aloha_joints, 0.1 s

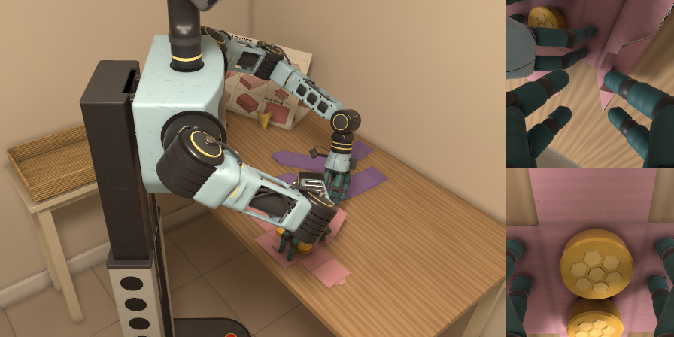R joints 56 -3 -108 69 -118 65 48, 346 72 14, -1 1 -100, -82 -58 0, 110, tips 18 -63 131, 19 63 131, -19 62 131, -19 -63 131. L joints 54 49 -79 94 87 -65 -84, 434 148 126, -10 -37 -92, 52 77 -37, 28, tips 18 19 131, 19 -25 132, -19 -25 131, -19 25 131. Torso joints 822. Base. Camera 141 -906 1032, 4 79 -61, 100 -4 3
[0.949, 0.850, -1.387, 1.646, 1.514, -1.131, -1.460, 0.25, 0.018, 0.019, 0.131, 0.019, -0.025, 0.132, -0.019, -0.025, 0.131, -0.019, 0.025, 0.131, 0.984, -0.047, -1.888, 1.209, -2.062, 1.137, 0.845, 0.99, 0.018, -0.063, 0.131, 0.019, 0.063, 0.131, -0.019, 0.062, 0.131, -0.019, -0.063, 0.131, 0.822, 0.000, 0.000, 0.000]

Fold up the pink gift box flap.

[0.926, 1.004, -1.364, 1.775, 1.549, -1.134, -1.479, 0.17, 0.018, 0.015, 0.130, 0.019, -0.017, 0.130, -0.019, -0.018, 0.129, -0.019, 0.019, 0.130, 0.972, -0.053, -1.895, 1.187, -2.071, 1.123, 0.847, 0.85, 0.018, -0.063, 0.131, 0.019, 0.059, 0.132, -0.019, 0.057, 0.133, -0.019, -0.060, 0.132, 0.822, 0.000, 0.000, 0.000]
